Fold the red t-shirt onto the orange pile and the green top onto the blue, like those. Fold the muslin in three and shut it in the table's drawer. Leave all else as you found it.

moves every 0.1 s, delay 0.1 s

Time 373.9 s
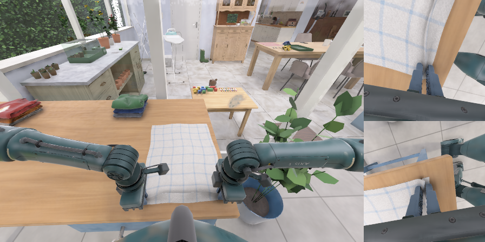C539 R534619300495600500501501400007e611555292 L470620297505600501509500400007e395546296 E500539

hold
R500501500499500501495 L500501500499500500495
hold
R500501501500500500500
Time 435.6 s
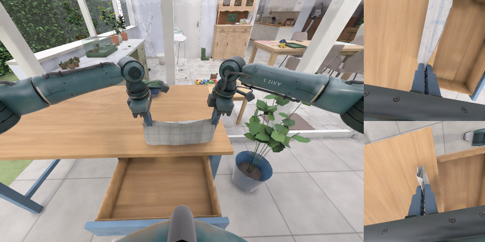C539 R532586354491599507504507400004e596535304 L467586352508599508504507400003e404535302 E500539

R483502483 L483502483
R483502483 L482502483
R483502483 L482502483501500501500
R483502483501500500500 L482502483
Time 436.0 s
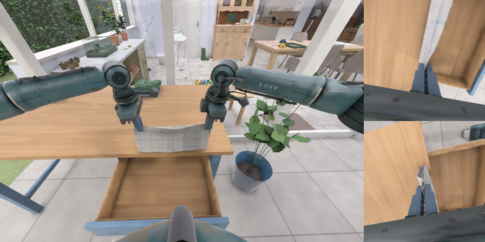C539 R525587346491599507504508400004e594535305 L460587344509599508503508400003e395535295 E500539

R483502482 L482502482
R484502483 L483502483
R488503487 L487504487500500500500
R492505491 L492506491
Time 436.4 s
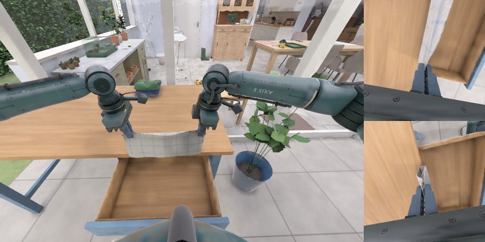C539 R518588339491599509504509400004e592535306 L453588337509599509504509400003e388536289 E500539

R494507493501500500500 L494507493501500500500
R494507493 L494506494
R494507493 L494506494
R495506494501500500500 L494506494501500500500
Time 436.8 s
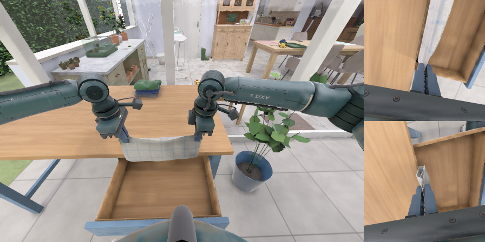C539 R515591336491599509503510401004e591536307 L451591334509599510504510401003e385538286 E500539

R497504496 L496504496
hold
hold
hold
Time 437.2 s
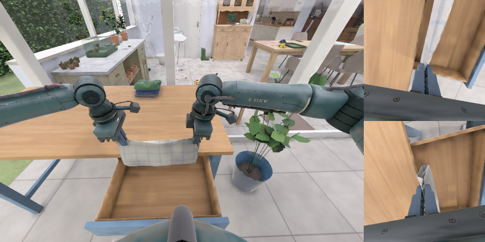C539 R514592335491599510504511401004e590536307 L450592333509599511504510401003e384538284 E500539

hold
hold
R501499501
hold
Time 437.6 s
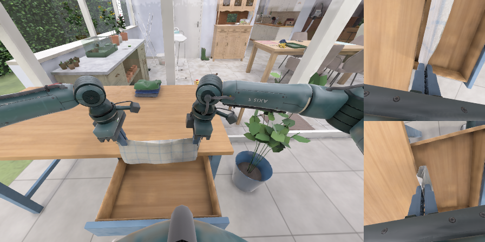C539 R514591335491599510504511401004e590536307 L450592333509599511504510401003e384538284 E500539

hold
hold
hold
hold
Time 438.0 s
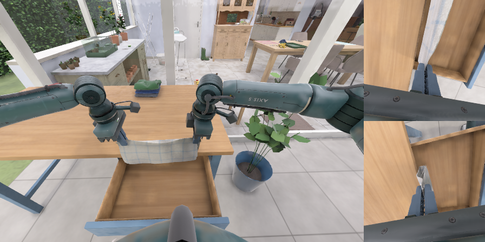C539 R514591335491599510504511401004e590536307 L450592333509599511504510401003e384538284 E500539

hold
hold
hold
hold
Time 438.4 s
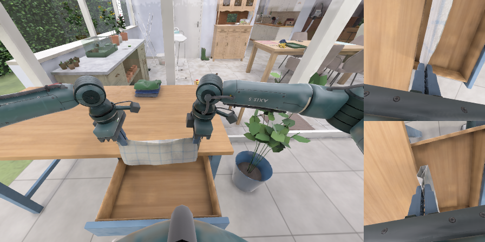C539 R514591335491599510504511401004e590536307 L450592333509599511504510401003e384538284 E500539

hold
hold
hold
hold
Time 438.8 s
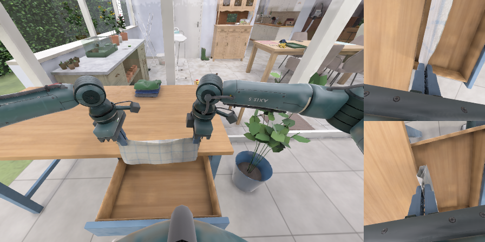C539 R514591335491599510504511401004e590536307 L450592333509599511504510401003e384538284 E500539

hold
hold
R500509501501500500500 L499509501501500501500
R500517503502500500500 L499518503502500501500
R500521503502500500500 L500522503502500500500
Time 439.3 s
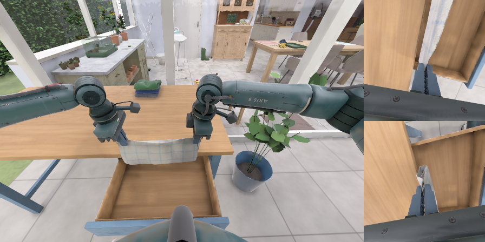C539 R514594336491599511504512401004e590538307 L450594334508599511504511401003e384540284 E500539

R500522503502500500500 L500521503502500500500e499506499
R500522503502500500500 L499520503503500500500e501505500
R500521503502500500500 L499520503503500500500e501507500
R500519502502500500500 L499519503502500500500e499506499
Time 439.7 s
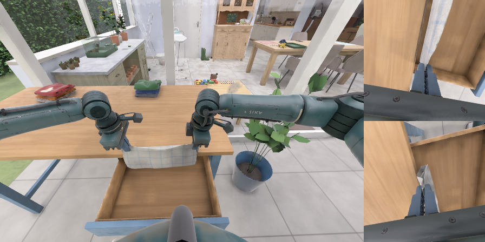C539 R514604337491599514504514401004e590543307 L450604335508599515503515401003e384543284 E500539

R500516502502500500500 L500517502
R500515501 L500515501502500500500
R500515501501500500500 L500515501
R500515501502500500500 L500515501
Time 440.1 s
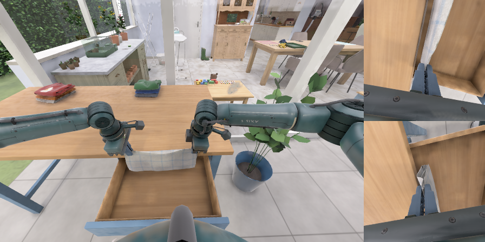C539 R514611338491598516504516401004e590546307 L449611336509598517503517401003e384545284 E500539

R500515501 L500515502501500501500
R500516501501500500500 L500515501502500501500
R500515501 L500515500
R500512498 L500512498
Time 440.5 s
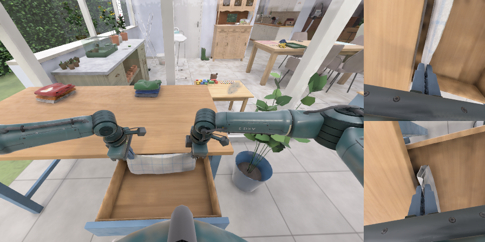C539 R514617338491598518504519402004e589550307 L450617336508598519503519402003e385548285 E500539

R501509494 L500509495
R501507493 L500507493
R500507493 L500507493
R500508493 L500508493
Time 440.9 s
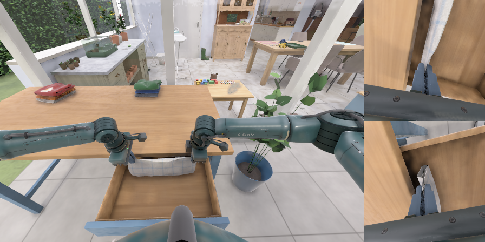C539 R514621336491598518503519402004e590552306 L450622334508598519503519402003e384550284 E500539

R500508493 L500508493
R500508492 L500508492
R501509490 L500509490
R501510489499500500500 L500510489499500500500
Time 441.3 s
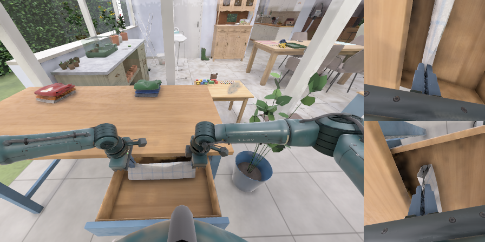C539 R514625333491598518504519402004e590554305 L450625331508598519503519402003e384551283 E500539

R501511489 L500510490
R500510490 L500510490499500500500
R500510490499500500500 L500510489
R501510490e499502500 L500510489499500500500
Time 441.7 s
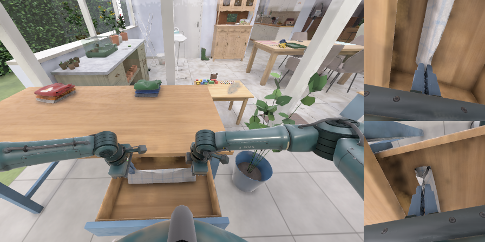C539 R514629328491598517503518402004e590556305 L450630326508598517503517402003e383553281 E500539

R501510489499500500500 L500510490
R500509489 L500510490499500500500e499500499
R501510489499500500500 L500510489
R501510490499500500500 L500510490499500500500
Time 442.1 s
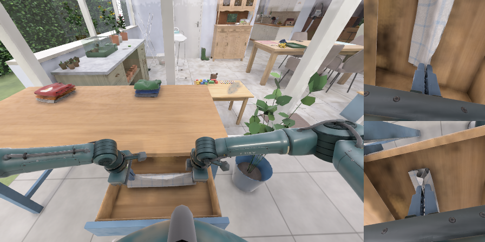C539 R514634323490598516504516401004e591558304 L450634321508598516503516401003e383554281 E500539

R500510491498500500500 L500510490
R500509491 L500509491499500500500
R501509490499500500500 L500509490498500500500
R501509490499500500500 L500509490
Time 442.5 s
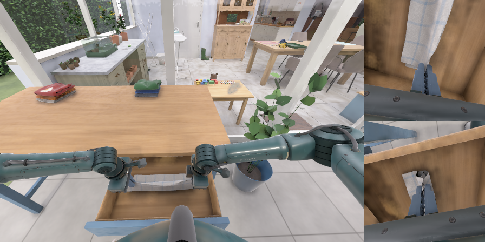C539 R515638319490599514504514401004e591560304 L450638317508599514503514401003e382556280 E500539

R500509490498500499500 L500509491499500500500
R500509490 L500509491499500500500
R500509491499500500500 L500509490498500500500
R500509491498500500500 L500509490
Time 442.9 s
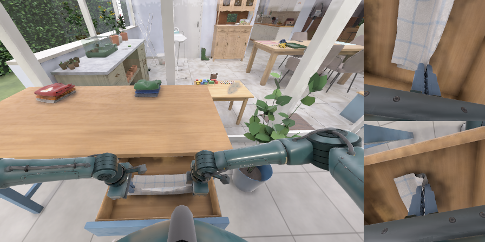C539 R515642315491599512504512401004e590563303 L450642313508599512503512401003e382558279 E500539

R500509490 L500509491499500500500
R500508492499500500500 L500508493499500500500
R500506494 L500506494
R501505495499500500500 L500505495499500500500
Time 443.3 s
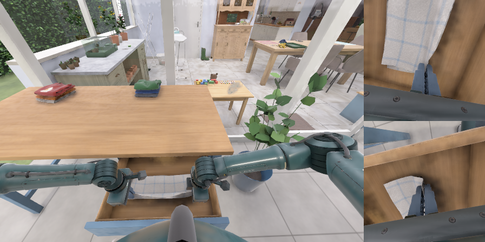C539 R515645311491599510504510401004e590565302 L450646309509599511503510401003e382559278 E500539

R501505495 L500505495
R501506495499500500500 L500505495499500500500
R500505496 L500505495
R500503498
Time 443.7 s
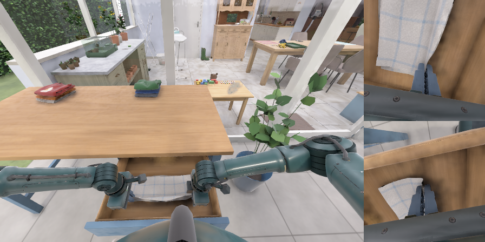C539 R515648309491599509504509400004e590567302 L450648307509599509503509400003e382561278 E500539

R500501499
L500500500
hold
R500500500500500500506 L500500500500500500510
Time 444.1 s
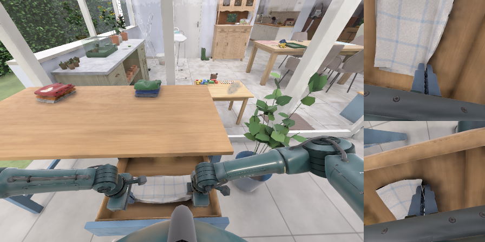C539 R515648309491599509504509400004e590567302 L450648307509599509503509400003e382561278 E500539

L500500500500500500507
R500500499500500500514 L500500499500500500515
R500499497 L500500497
R500499496500500500512 L500499496500500500518
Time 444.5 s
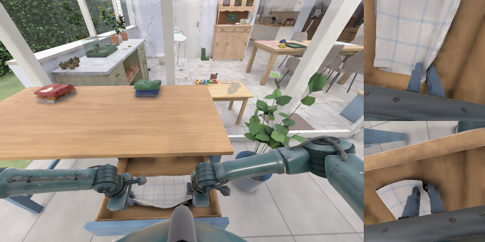C539 R515648308491599509504509400020e590567301 L450648306509599509503509400020e382561278 E500539

R500499495 L500499495
R500499494500500500511 L500499494500500500512
R500498494 L500498494
R500498494500500500503 L500498494500500500503
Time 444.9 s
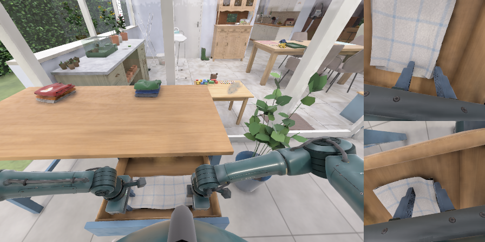C539 R515647306491599509504509400040e590567301 L450648304509599509503509400040e382561277 E500539

R500496495 L500496495
R500494495 L500493495
R500489497 L500489497
R500485498 L500485498
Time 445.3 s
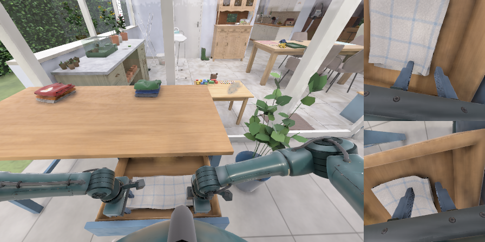C539 R515645304491599509504509400042e591566301 L450645302509599509503509400042e380559275 E500539

R500478499 L499478499
R500472500 L500472499
R500466501e503480505 L500467501
R500462503e503477505 L500463503
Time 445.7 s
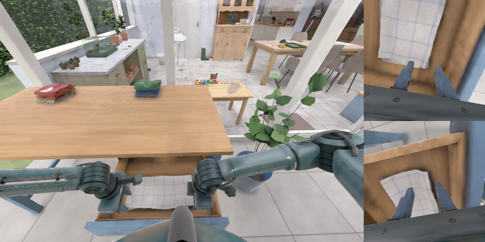C539 R515633304491599509504509401042e593560303 L450633302509599509504509400042e378555274 E500539

R500462504e503478504 L500463504
R500467504e503481503 L500467504
R500481502 L500480502
R500494501
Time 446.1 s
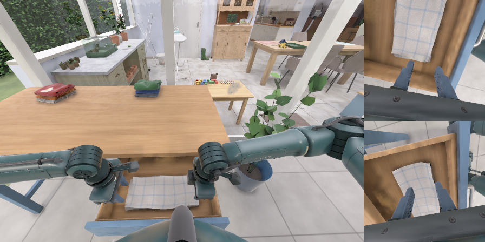C539 R515620305491599509504509401042e594553304 L450620303509599509504509400042e377549273 E500539

hold
hold
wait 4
R499500500
hold
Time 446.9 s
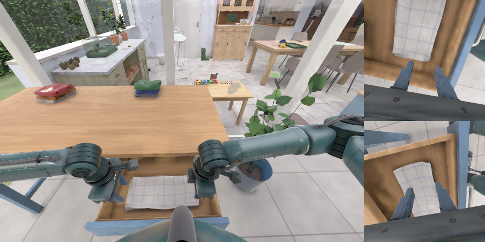C539 R515620305491599509504509400042e594553304 L450620303509599509504509400042e377549273 E500539

hold
hold
R512495501499500501500 L509499493499500501497
R523490502 L519498485499500502500
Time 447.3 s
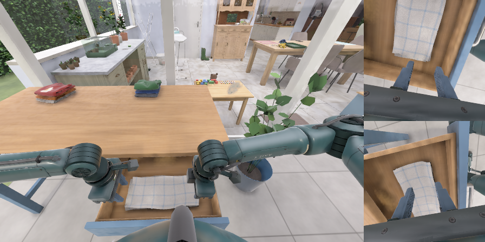C539 R517619305490599508504509400042e596552303 L452620302509599509503508400039e378550274 E500539

R528488503499500502500 L523498481500500502497e515505522
R527489503 L522499480500500502494e517505523
R527489503500500501500 L522499480499500502500e519507524
R527488503500500502500 L522499481499500502497e523508525
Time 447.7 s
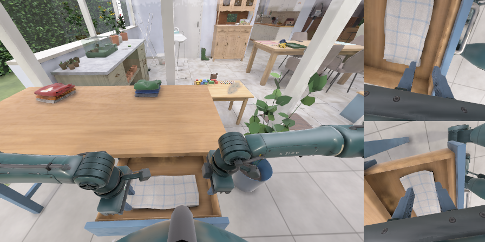C539 R528614307488599508503508400042e609548295 L462619293505600508503508400033e385552284 E500539

R527488502499500502500 L522499481
R526489503499500501500 L522499481499500501500
R522490503499500501500 L520500482499500501500
R518492502 L517502484499500501497
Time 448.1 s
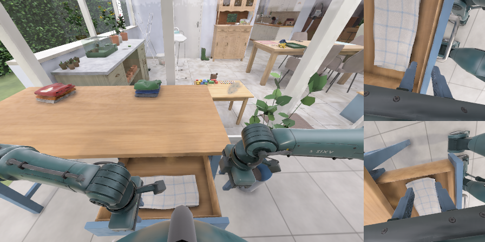C539 R539609308485599506503507400042e619545285 L471619285503600507503507400030e395557294 E500539

R516493501499500501500 L515503485499500501500
R516493501 L515503485499500501500
R516493502500500501500 L515503485
R516493502499500501500 L515503485499500501497
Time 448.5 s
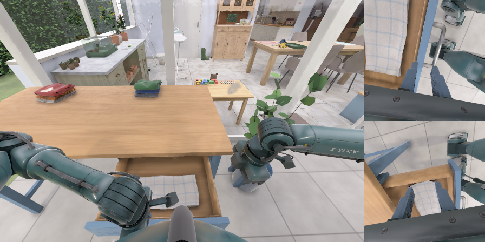C539 R546606308484599506503506400042e624543277 L478620279502600506503506400027e406562300 E500539

R516493502499500501500 L515503485499500502500
R515493501 L514504486
R511495500 L509509491
R506497500 L503514497
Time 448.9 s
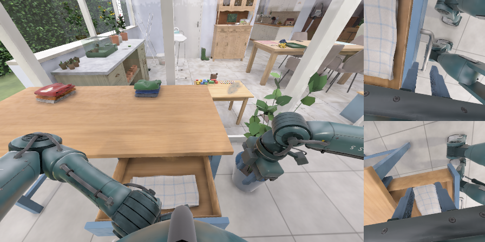C539 R552603309483598505503505400042e628542271 L483622273500600505503505400024e415567303 E500539

R504497501 L500516500
R504497501 L500516500
R505497500 L500516500
R505497499 L500516500
